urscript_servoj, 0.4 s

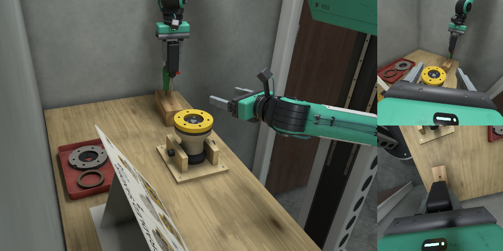R joints -8 112 -58 121 70 -24 145, 226 -572 266, -1 -1 -100, 93 -37 -1, 42. L joints -7 1 -41 104 68 -52 108, 319 -201 288, 0 -99 -17, -100 0 0, 85. Torso joints 930. Base. Camera 954 381 710, -56 -65 -52, -77 63 4
servoj([-0.1426, 1.9491, -1.0072, 2.1160, 1.2289, -0.4151, 2.5359]) # right
rq_move(158) # right
servoj([-0.1201, 0.0261, -0.7166, 1.8218, 1.1846, -0.9104, 1.8840]) # left
rq_move(58) # left
set_torso([0.930])
set_base([0.000, 0.000, 0.0000])

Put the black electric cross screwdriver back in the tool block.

servoj([-0.1446, 1.8626, -1.0099, 2.0636, 1.1630, -0.4404, 2.5718]) # right
rq_move(181) # right
set_base([0.000, 0.000, 0.0003])
